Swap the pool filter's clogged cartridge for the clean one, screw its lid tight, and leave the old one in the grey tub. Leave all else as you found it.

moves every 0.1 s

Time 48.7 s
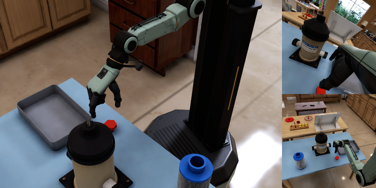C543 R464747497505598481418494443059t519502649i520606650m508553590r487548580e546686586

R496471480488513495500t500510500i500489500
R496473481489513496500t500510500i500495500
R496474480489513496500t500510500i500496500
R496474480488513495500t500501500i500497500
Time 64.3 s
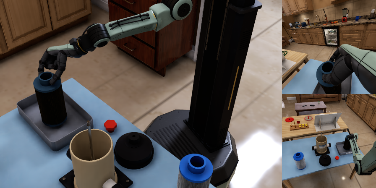C543 R407733525456573448424500565031t519522648i519589650m508554576r487552567e532684580

R500511500
R500509500t502518497i502482497
R500505500t501506499i501494499
Rt500499500i500501500
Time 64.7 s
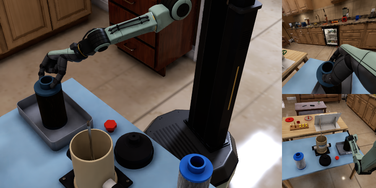C543 R407737525456573447424500565032t520522648i519591650m508554576r487552567e531684579

hold
Rt499499500
Rt499499500i500500499
Rt499497500i500502500
Rt500493500i500506500m500499504r500498504
Ri500508501m500498508r500497507
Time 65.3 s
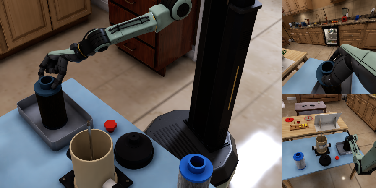C543 R407737525456573448424500565040t519516648i519596650m508554578r487551569e532684579

Ri500505500m500498509r500497509
Ri500501500m500499508r500499507
R501496501m500500506r500500505
R503488504r500500503
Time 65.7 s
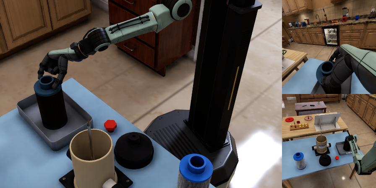C543 R408736526456573448424501565043t519513648i519599650m508552588r487549578e532684580

R507482504
R515480500500498500500m500500501r500500501
R524481492500496500500r500500501
R533485483500494500500
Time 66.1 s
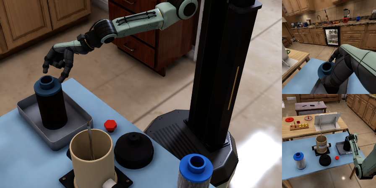C543 R416727524458573446421500562043t519513648i519599650m508552589r487549579e538685583

R540489477500493500500
R543492473500491500500
R543494472500490500500
R543497471500489500500
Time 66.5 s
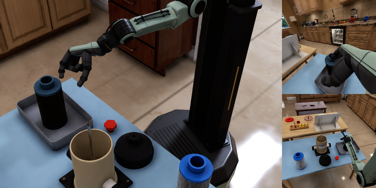C543 R435724512465573442414500551043t519513648i519599650m508552589r487549580e547686588

R543498470499488500500
R542499470499487500500
R542499470500486500500
R542500469500486499500
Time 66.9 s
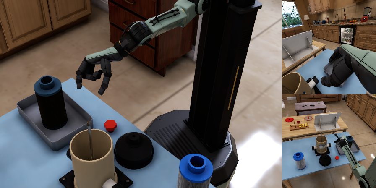C543 R454723499476573436406499534043t519513648i519599650m508552589r487549580e553686593

R542501469499486499500
R542501469499485499500
R541501469499485499500
R541501469499485500500
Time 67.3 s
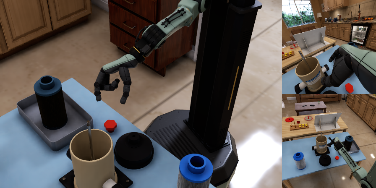C543 R473723485490573432401500514043t519513648i519599650m508552589r487549580e554686596

R541502469500485500500
R541503468500485499500
R541503468499485499500
R540503468499485499500
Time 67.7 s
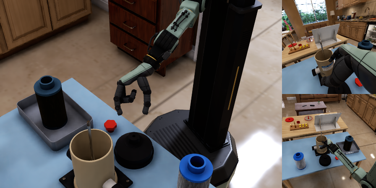C543 R492724471505573432400500492043t519513648i519599650m508552589r487549580e552686596

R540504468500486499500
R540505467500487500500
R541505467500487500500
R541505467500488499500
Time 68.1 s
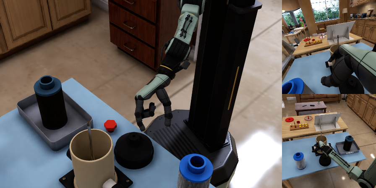C543 R511727457518573435404500473043t519513648i519599650m508552589r487549580e550686590

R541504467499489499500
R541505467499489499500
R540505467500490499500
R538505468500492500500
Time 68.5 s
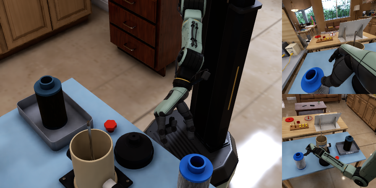C543 R529729443528573438409500459043t519513648i519599650m508552589r487549580e549686581

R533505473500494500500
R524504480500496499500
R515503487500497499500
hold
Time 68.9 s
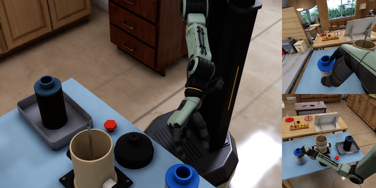C543 R539730435531573439411500454043t519513648i519599650m508552589r487549580e549685573

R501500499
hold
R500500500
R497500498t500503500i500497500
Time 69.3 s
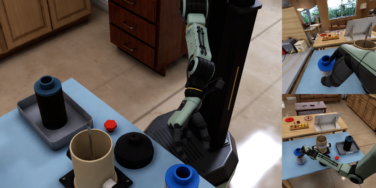C543 R539730435532573439411500454043t519513648i519599650m508552589r487549580e549684572

R491500492t500504500i500496500
R483500486t500501500i500499500
R477500481t500501500i500498500
R477501480t501509499i501491499m500500498r500500498
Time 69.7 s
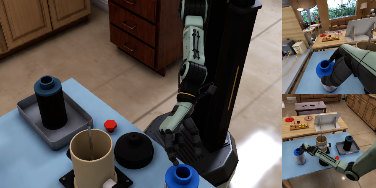C543 R531730428532573439411501454039t519516648i519595650m508552589r487549580e548683566

R483503483t500501500i500499500m500501500r500499500
R490506486m500500501r500500501
R497510488r500500501
R502513490t500499500
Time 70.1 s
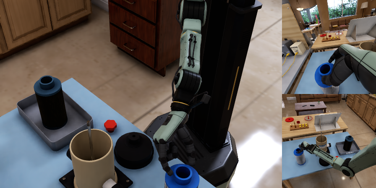C543 R527734422532573439411501454037t519517648i519595650m508552590r487548580e546681558

R504514491
R503511493t500503500i500497500
R502505496t500505500i500495500
Ri500495500
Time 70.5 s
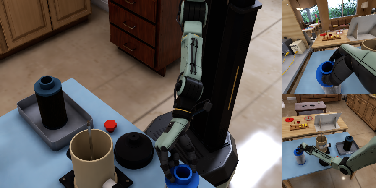C543 R528738419532573439411500454033t519520648i519592650m508552590r487548580e546679554

Rt500499500i500495500
Rt500501500i500498500
Rt501510499i501490499m500500497r500500498
Rt502519497i502484497m500499496r500500496
R500496500t502521496i503481496
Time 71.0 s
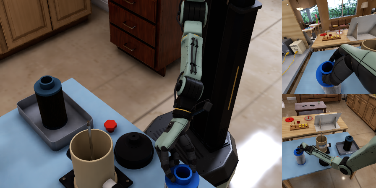C543 R528738419532573439411500454031t519521648i519589650m508552587r487549578e546679554

R500489501t502522496i503479496m500500496r500500496
R499481501m500500496r500500497
R498474501500501500500m500500496r500500497
R494469503500502500500m500500496r500501497
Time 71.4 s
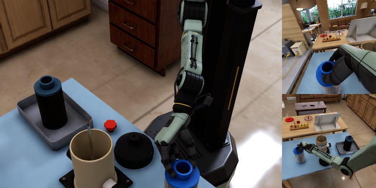C543 R528731420531573439411501455030t519522648i520589650m508552583r487549574e546680556

R488464506500502500500
R481460508500503500500m500500496r500501497
R477457509500505500500
R475456510500506500500m500501497r500501497
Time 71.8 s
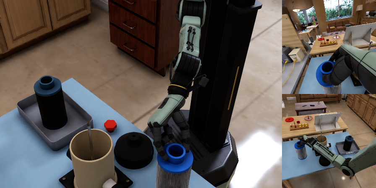C543 R520714423528573438408500460030t519522648i520589650m508552578r487550570e545681559

R475456511500507500500
R475456511500507500500
R474456511500507500500m500502499r500501499
R473456511500508500500
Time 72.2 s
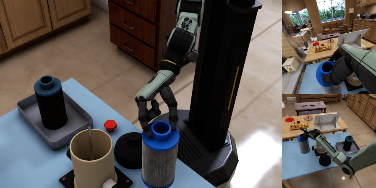C543 R509694428521573435405501470030t519522648i520589650m508553576r487551568e543681558

R473456511500508501500
R473456511500508501500
R473457511500509500500
R472457512500509500500
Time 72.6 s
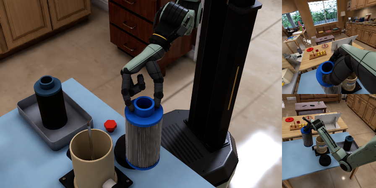C543 R497675433513573433402500482031t519522648i520589650m508554576r487551568e539678552

R471458512500508500500
R469459512500508500500
R467461513501508501500
R465466515501508501500
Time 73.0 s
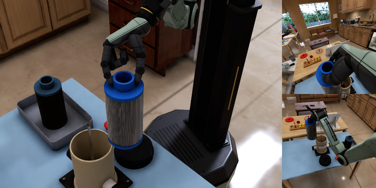C543 R483658438504573432400500494031t519522648i520589650m508554576r487551568e534674545

R461474517500507500500
R457485518500506500500
R457497517500505500500
R462504515500504501500
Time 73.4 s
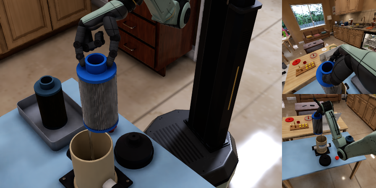C543 R465651446498573432400501503031t519522648i520589650m508554576r487551568e525671542

R473505511
R484504507500502500500t504521496
R494502503500501500500
hold
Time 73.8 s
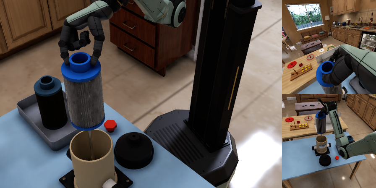C543 R456653449496573432400500506031t520522648i520589650m508554576r487551568e522671544

hold
R500507502
R500517502
R501526502
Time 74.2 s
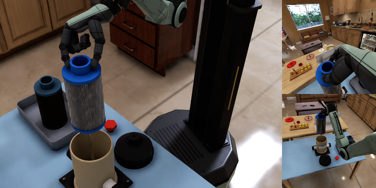C543 R456657449496573432400500506031t520522648i520589650m508554576r487551568e524673546

R501532501
R500541501
R500547501
R500550501
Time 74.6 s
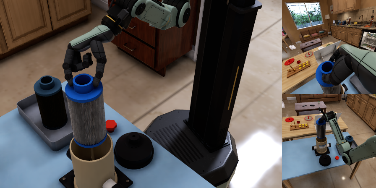C543 R456675449496573432400500505031t520522648i520589650m508554576r487551568e528677554

R500551501
R500550501
R501550501
R501549501
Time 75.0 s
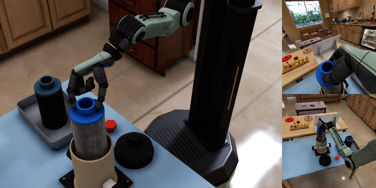C543 R456698449496573432400500505031t520522648i520589650m508554576r487551568e532680561

R500548501
R500539501t501521496
R500531501
R500525500
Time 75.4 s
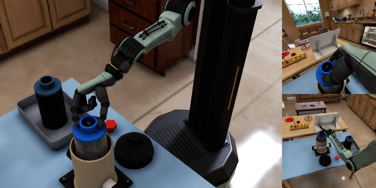C543 R456716449496573432400500505031t520522648i520589650m508554576r487551568e534681563

R500523500
R500520501
R500518501
R500515501
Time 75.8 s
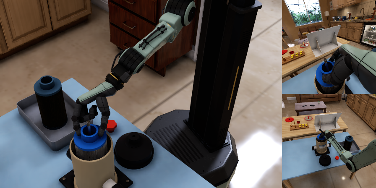C543 R456726449496573432400500506031t519522648i520589650m508554576r487551568e534681563

R500511500t502516498i502485497
R500505500t501505499i501495499
Rt499500500i500501500
Rt499499500
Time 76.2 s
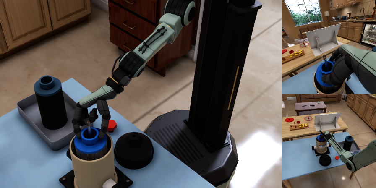C543 R456728449496573432400500506033t520521648i520590650m508554576r487551568e534681563

R500502500i500501500
Rt500499500
Rt500497500i500503500
Rt500493500i500507500m500499504r500499503
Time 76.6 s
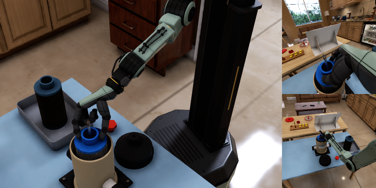C543 R456729449496573432400500506035t519519649i520592650m508554576r487551568e534681563

Rt500494500m500498508r500498507
Rt500498500i500504500m500498509r500497508
R500496503t500506500i500495500m500499510r500498509
R501489510i500495500
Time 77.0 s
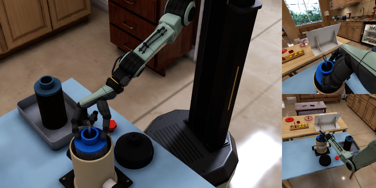C543 R456728450496573432400500506040t519515649i520597650m508552586r487548576e534681564

R502483518i500495500
R504480524500501500500t500504500i500497500
R511486529500502500500t500499500i499499500
R522499533500503500500t500501500i500497500
